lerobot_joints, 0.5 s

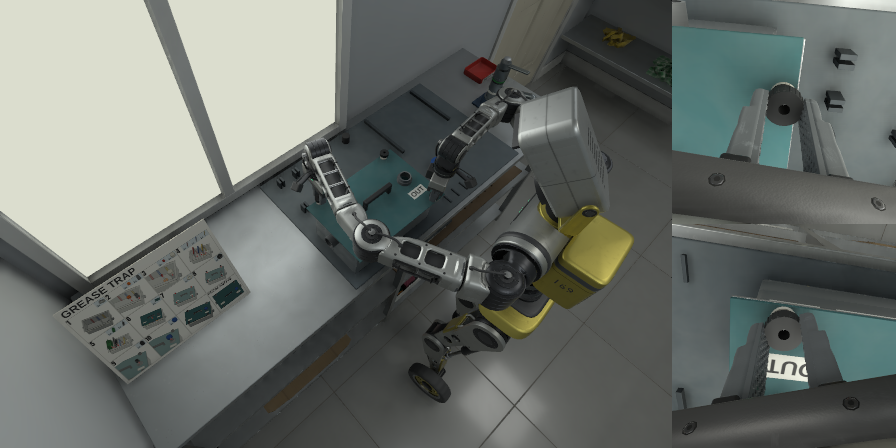R joints 86 21 -83 114 88 -96 -104, 344 -26 193, 1 0 -100, -27 96 0, 26. L joints 89 24 -84 49 85 -94 100, 598 227 194, 0 0 -100, 97 -25 0, 26. Torso joints 475. Base. Camera 90 721 1219, 34 -38 -86, -73 -68 1
{"right_j1.pos": 85.9, "right_j2.pos": 21.4, "right_j3.pos": -83.4, "right_j4.pos": 113.6, "right_j5.pos": 88.2, "right_j6.pos": -96.2, "right_j7.pos": -103.8, "right_grip.pos": 23, "left_j1.pos": 88.8, "left_j2.pos": 24.5, "left_j3.pos": -83.7, "left_j4.pos": 49.0, "left_j5.pos": 85.5, "left_j6.pos": -93.6, "left_j7.pos": 99.8, "left_grip.pos": 23, "t1.pos": 474.7, "forward.pos": 0.0, "left.pos": 0.0, "turn_left.pos": 0.0}

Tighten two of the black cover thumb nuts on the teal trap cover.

{"right_j1.pos": 85.8, "right_j2.pos": 21.7, "right_j3.pos": -83.9, "right_j4.pos": 113.7, "right_j5.pos": 88.2, "right_j6.pos": -95.4, "right_j7.pos": -42.2, "right_grip.pos": 15, "left_j1.pos": 90.0, "left_j2.pos": 24.1, "left_j3.pos": -87.3, "left_j4.pos": 48.0, "left_j5.pos": 88.4, "left_j6.pos": -92.1, "left_j7.pos": 38.2, "left_grip.pos": 15, "t1.pos": 472.6, "forward.pos": 0.0, "left.pos": 0.0, "turn_left.pos": 0.0}
